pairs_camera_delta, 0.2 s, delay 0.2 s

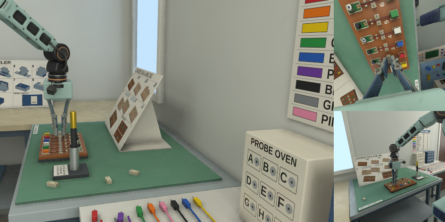R -392 69 1174, -5 96 27, -94 4 -33, 11. Base. Camera 374, 3 -98 -20

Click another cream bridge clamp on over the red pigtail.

position x=+0 y=+12 z=+3 grip=-11
